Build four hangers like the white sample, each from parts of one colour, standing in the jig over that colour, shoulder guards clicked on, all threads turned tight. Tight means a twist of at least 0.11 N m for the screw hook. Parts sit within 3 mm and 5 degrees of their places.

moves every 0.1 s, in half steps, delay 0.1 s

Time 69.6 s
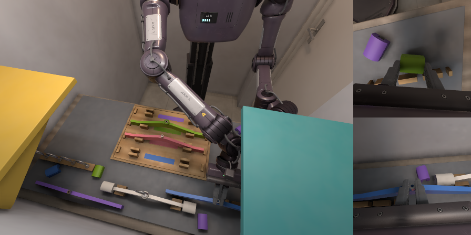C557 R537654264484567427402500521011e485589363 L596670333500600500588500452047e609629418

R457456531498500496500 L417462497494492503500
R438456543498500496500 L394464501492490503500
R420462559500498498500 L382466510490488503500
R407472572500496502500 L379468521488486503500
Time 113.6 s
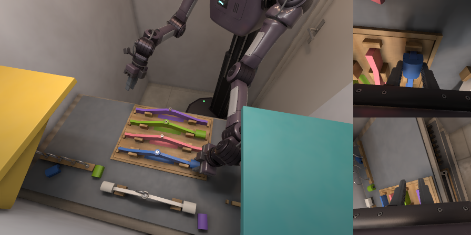C557 R442648391453581465539554575024e502624489 L521671302460591508479499402035e571619382

L499518503
L501504502
L503500503
hold
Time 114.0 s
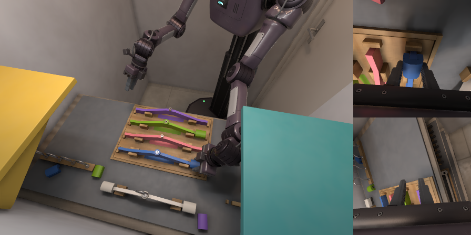C557 R441649390454582466539554575024e502624489 L521671302460591509478500402035e570620383

hold
hold
L501500502500500500513
hold
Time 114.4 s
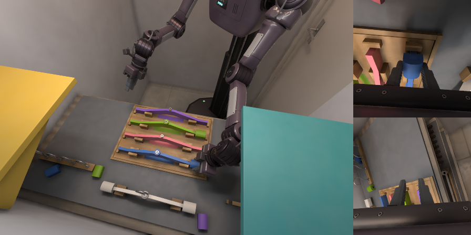C557 R442649390453582466539554575024e502624490 L521671302460591508478499402035e570620383

hold
hold
hold
hold
L501494504
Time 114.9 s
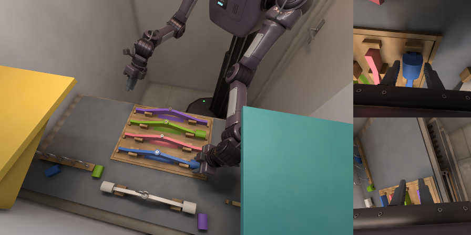C557 R442649390453582466539554575024e502624490 L521672302460591508479500402048e570620383

L504480505
L511466503499498498500
L527462500501492497500
L549468501501486497500
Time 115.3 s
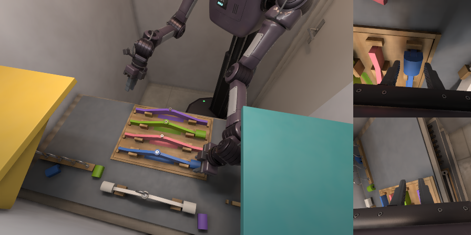C557 R442649390453582466539554575024e502624490 L522668302461592508479500402048e570620384

L578476500500476494500
L605484500501464491494
L620488499504458492500
L626490499504456492500
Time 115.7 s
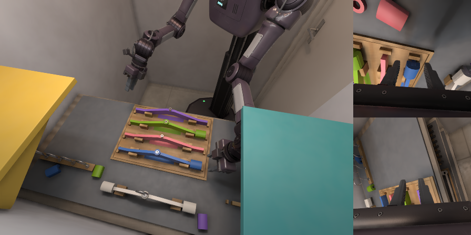C557 R442649390453582466539554575024e502624490 L542663301464593500502501400048e574625390

L630492500502454493500
L630494500500454494500
L628496501500454494500
L626498501501454496500
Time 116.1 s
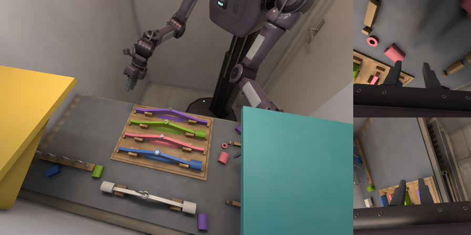C557 R442649390453582466539554575024e502624490 L568661301469595491533502406042e580628394

L623500503499456498500e523508505
L614500503497458497500e518506505
L593504502497466497500e520506504
L570510503497474499500
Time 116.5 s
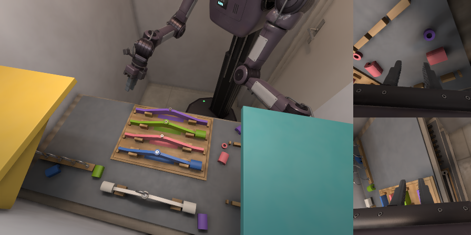C557 R442649390453582466539554575024e502624490 L595662301476595481563501422042e585630396

L542516501498482501500
L521520500498490501500
hold
L501502504
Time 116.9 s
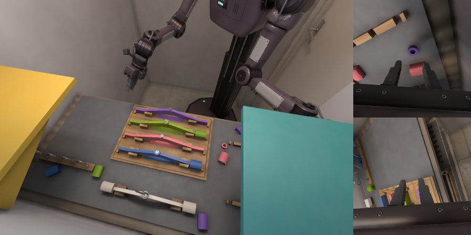C557 R442649390453582466539554575024e502624490 L606665300479595477574500433042e587631396

hold
hold
R501498504 L501506502
L498518501502500499500
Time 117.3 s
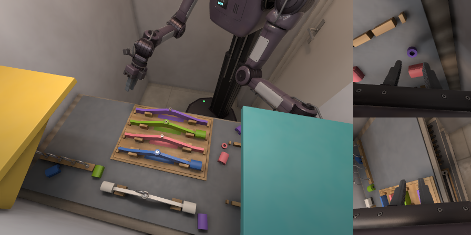C557 R442649390453582466539554575024e502624490 L606666300479595476574500433042e587631397

L496530499
L495538497
L495538497
L497534499
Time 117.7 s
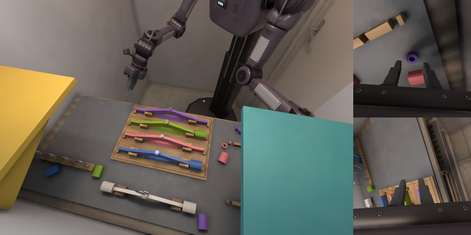C557 R442649390453582466539554575024e502624490 L605673299479595478574500433042e588631397

L498524501
L498514501500500500460
L498506501500500500460
L501500502499500498460
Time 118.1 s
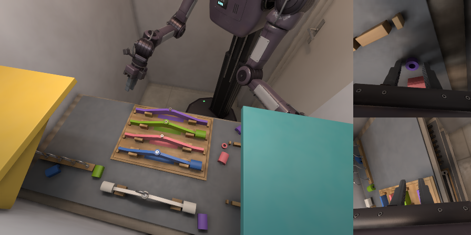C557 R442649390453582466539554575024e502624490 L604679299479595478574500433042e589632397

hold
hold
L501498502501500502474
L499496503
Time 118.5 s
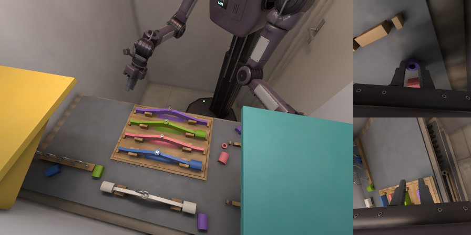C557 R442649390453582466539554575024e502624490 L604679299480595478574500433024e589632398

L497484503
L494470506499502498500
L473462515499504496500
L449462525501506496500
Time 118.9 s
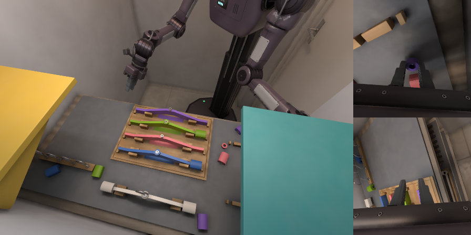C557 R442649390453582466539554575024e502624490 L603675299480596478573499432024e589632398

L420464538504510494500
L400466547504512494500
L391470554503514495500
L391470558503514497500
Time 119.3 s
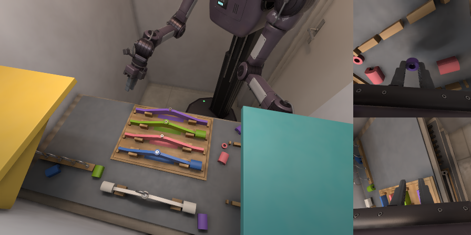C557 R442649390453582466539554575024e502624490 L584667308483597481568498426024e591633405

L389470561504514499500e507502521
L390472563503516501500
L389472565503516503500
L389472567501516504500
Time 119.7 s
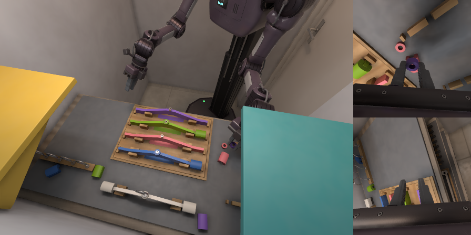C557 R442649390453582466539554575024e502624490 L556660323482597486558499418024e594634413

L392474568502516506500
L392478568502516506500
L392480568500516506500
L395480572500516506500e496500482
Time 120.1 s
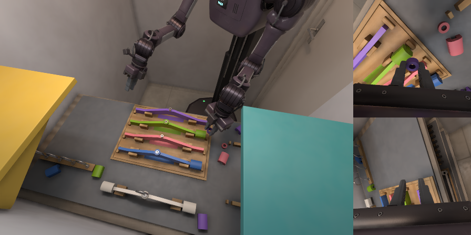C557 R442649390453582466539554575024e502624490 L534656336478597489548501413024e594634413

L395480574499516504500e493498473
L395482574497516505500e483496468
L399482570497514505500e474494466
L406484568497512503500e466492467
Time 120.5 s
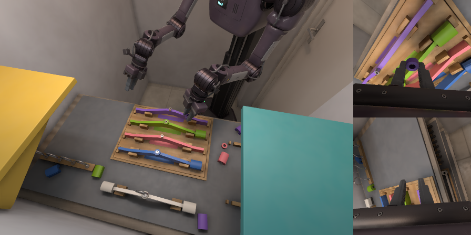C557 R442649390453582466539554575024e502624490 L510652353473596490538501407024e593634408

L422492559499510503500e465490476
L439500547499508503500e468490485
L462508531499506503500e477494495
L480514517e487498504
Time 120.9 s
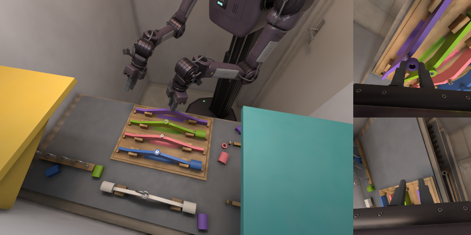C557 R442649390454582466539554575024e502624490 L494651364471595491531500405024e587632402

L494510508
hold
hold
L502498499
hold
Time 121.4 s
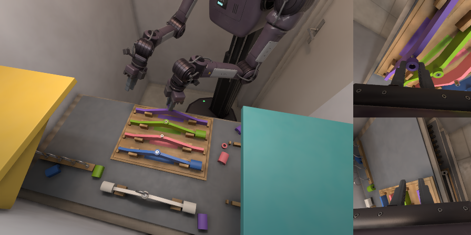C557 R442649390454582466539554575024e502624490 L492653366471595491530500405024e586632403

hold
hold
L502498499
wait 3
L503502501
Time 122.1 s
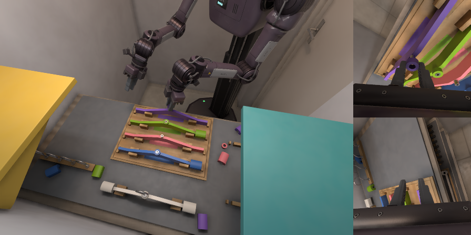C557 R442649390454582466539554575024e502624490 L492653365471595491530500405024e586632403

L502504499498500501500
L502506499
L503506501
L501504497
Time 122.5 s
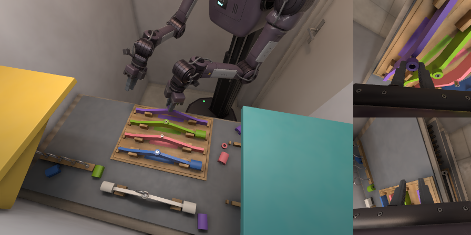C557 R442649390454582466539554575024e502624490 L492655365471595490530500405024e586632403

L501500496
L504498501
L508500506
L507500508
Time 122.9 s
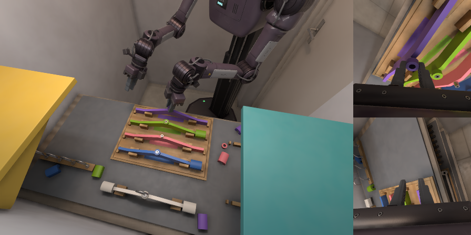C557 R442649390454582466539554575024e502624490 L493655365470595490530500405024e587632404

L501500508
L497500503
L495498497
L499502498
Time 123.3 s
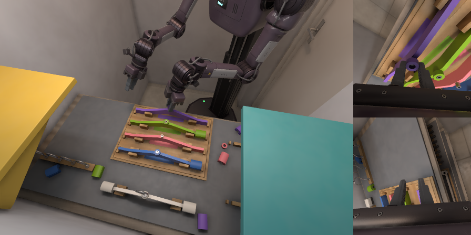C557 R442649390453582466539554575024e502624490 L492655365471595490530500405024e586632404

L504506499
L506512500
L504514501
L503510501
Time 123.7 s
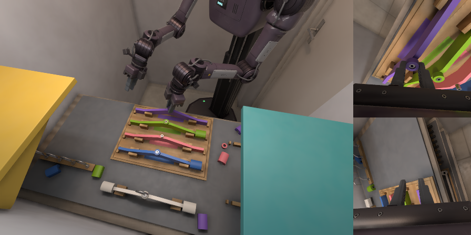C557 R442649390454582466539554575024e502624490 L492658365471595490530500405024e587633405

hold
hold
L503502501500500500514
hold
hold
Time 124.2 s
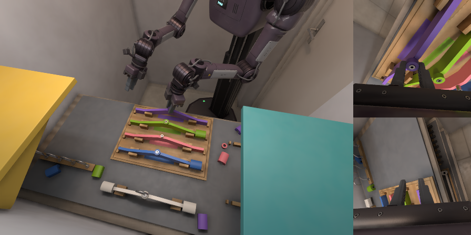C557 R442649390454582466539554575024e502624490 L492658365471595490530499405024e587633405

hold
hold
hold
L503490501
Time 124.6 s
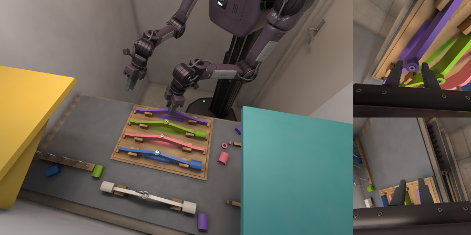C557 R442649390454582466539554575024e502624490 L492658365471595490530500405038e587633405

L505478503
L506470500498506501500
L509474495492516501500
L511480490484530501500
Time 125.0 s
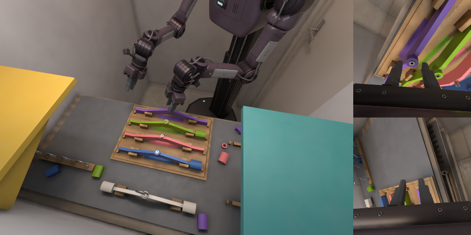C557 R442649390454582466539554575024e502624490 L493654365470595490527498404038e587633404

L513486487475544502500
L515490482468554500500
L516490478463562497500
L517490476459566496500
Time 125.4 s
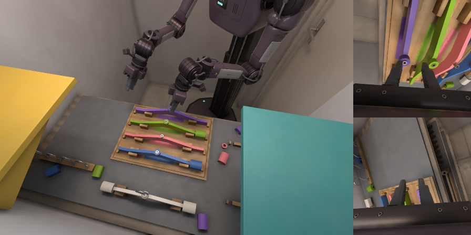C557 R442649390454582466539554575024e502624490 L496651361464591481485474405038e594634404

L519492475458566494500
L519494475458562493500
L518494477459560490500
L517494480463552491500
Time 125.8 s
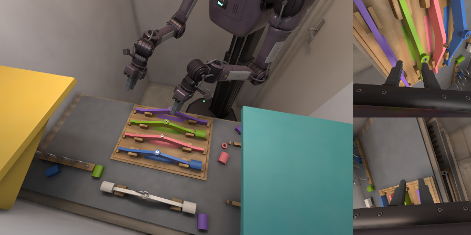C557 R442649390454582466539554575024e502624490 L500649355458586471442450436038e602634403

L513496483468542493500
L513496483475530495500
L514496485486520494500
L511494490492510496500
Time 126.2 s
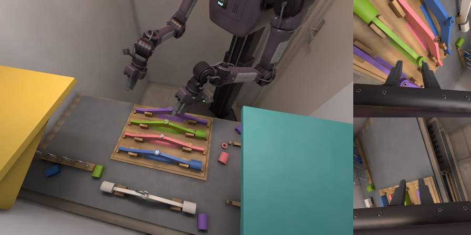C557 R442649390454582466539554575024e502624490 L503649351454582466427443461038e607634402

L506496498
hold
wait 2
B502497505
B506491514
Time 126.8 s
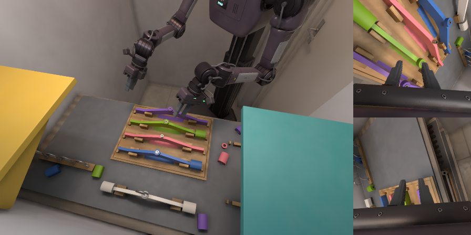C557 R442649390454582466539554575024e501624489 L504648350454582466426443464038e608634403

B510484524
B513479534
B517473542
B521468550
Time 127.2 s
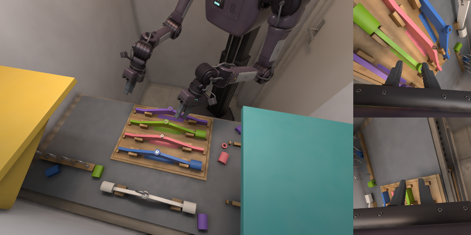C557 R441649381457582462532554578024e490624485 L506648347457582462429443458038e604634409

L500498502 B524464558
B526461564
B529458569
B531456573
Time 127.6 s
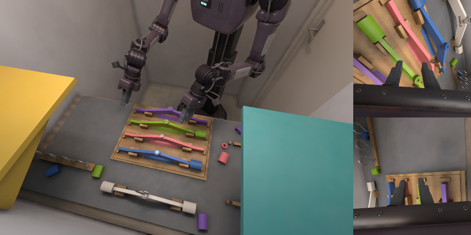C557 R440649362464582454517554583024e468624472 L511648340465582455438443446038e595634420

B532454576
B533453578
B533452578
B533453577
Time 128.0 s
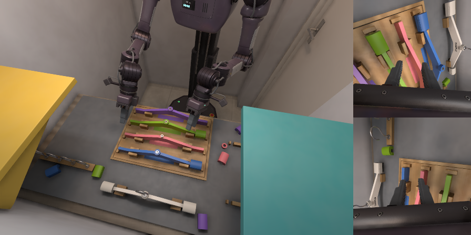C557 R444649341475582448500554584024e451624456 L518648334475582448451443434038e585634429

B532454576
B530457572
B528459567
B526462561
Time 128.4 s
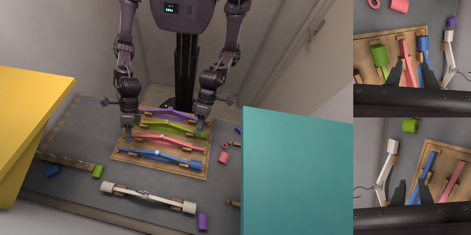C557 R454649318488582444480554582024e434624433 L527648329488582444467443424038e571634437

B522466555
B519471548
B515476539
B512481529
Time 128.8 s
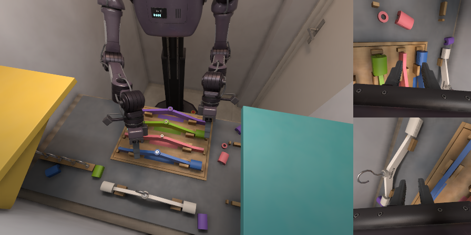C557 R464649303498582442466554577024e425624413 L534648327498582443481443420038e559634441

B508487520
B504494511
hold
hold
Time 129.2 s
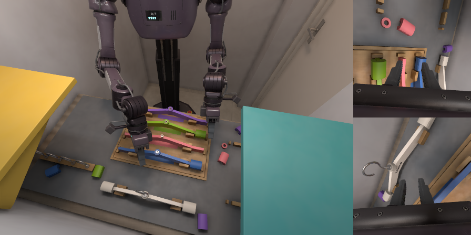C557 R469649298502582442461554575024e422624404 L537648326502582443486443419038e554634441

hold
hold
hold
E498500
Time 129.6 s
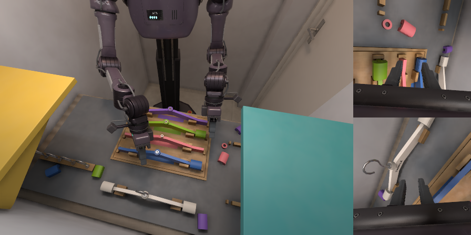C557 R470649298501582442461554575024e422624405 L538648326502582443487443419038e554634441

E481500
E452500
E420500
E398500
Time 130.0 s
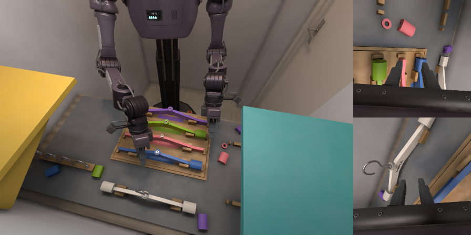C557 R470649298502582442461554575024e422624404 L538648326502582443487443419038e554634441

E394500
E410500
E442500
hold
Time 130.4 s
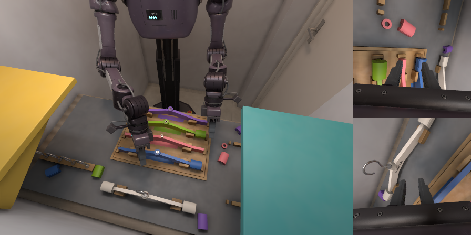C557 R470649298502582442461554575024e422624404 L538648326502582443487443419038e554634441

hold
hold
hold
hold
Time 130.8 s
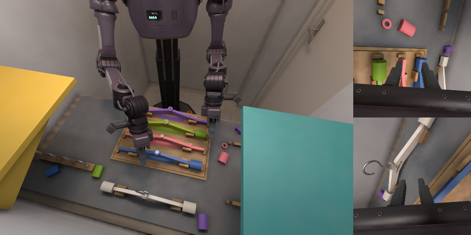C557 R470649298502582442461554575024e422624404 L538648326502582443487443419038e554634441

hold
R484502501502502500500 L510508500504498500500
R466506499504504500500 L522520499510494498500
R446510496512512500500 L530528497522484497500
R426514493522520501539 L538534495532474495504
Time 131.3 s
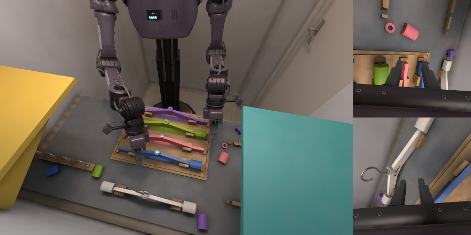C557 R465650298500583444463552577024e422625405 L541652326504585448489449415038e554634440

R408516491532528501500 L546542494540466493500
R396516494538536503500 L552544496544460492500
R394516498538538505500 L546534502540462489500
R396516502536538505500 L538522507536468487500
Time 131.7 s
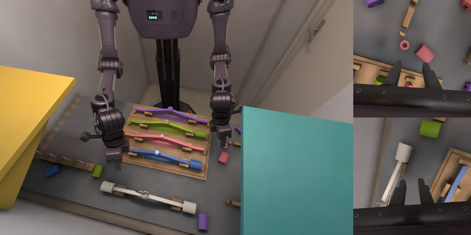C557 R444654296488594469483529594031e427622399 L551661324519596480512477403042e557631424

R404512506532536507500 L528512511532474489500
R418510507528530509500 L520506513526480491500
R436512506522524509500 L512510512518488493500
R452514506516516507500 L508512508510494494500
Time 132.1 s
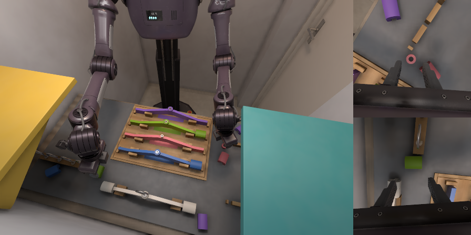C557 R422658296478597498508504600063e424611387 L557665326529596508530499405042e558625411

R472518505508510504500 L506508506
R486518503
R494512504
R498502504500500500500
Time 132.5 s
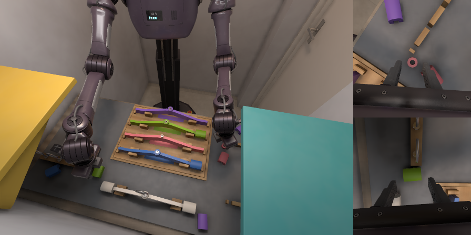C557 R418662296476597503513500599063e423608385 L558666327530595510531500405042e559625410

hold
hold
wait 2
R504498504
R506498504
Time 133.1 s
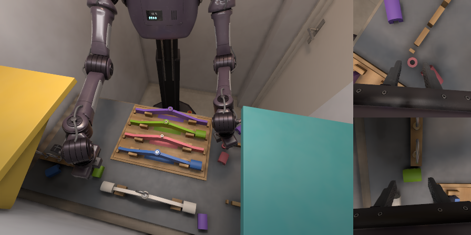C557 R418662296476597503513500599063e423608385 L558666327530595510531500405042e559625410

hold
hold
hold
R496506504 L502506500
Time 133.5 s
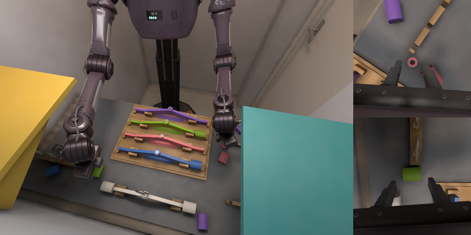C557 R419662296476597503513500599063e423608385 L558666327530595510531500405042e559625410

R492514504 L502516500
R492528504 L504528502
R492538504 L506538504
R494538504 L508538504
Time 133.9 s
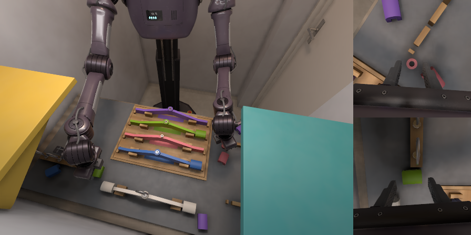C557 R417667296476597503513500599063e423608385 L559671326530595510531500405042e559625411

R496534504 L508534504
R496524504500500500500 L506526504
R498514504500500500460 L504516504500500500460
R500504504500500500460 L500504502500500500460
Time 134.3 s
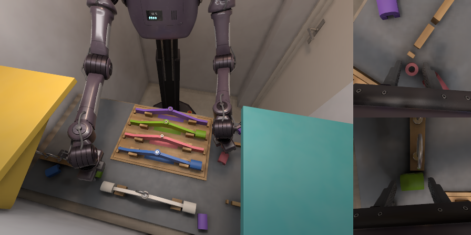C557 R416674296476597503513500599063e423607384 L560678327530595510531500405042e559626412

R502500506500500500460 L500500502498500500460
L500498502
R500498504500500500460 L500498502500500500472
R500498504500500500490
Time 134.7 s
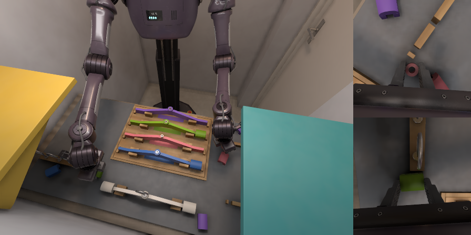C557 R416675296476597503513500599047e423607384 L560679327530595509531500405024e559626412

R500498504500500500490
R500498504500500500490
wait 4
L500496502
L498482502500502500500
L494466502500506500500
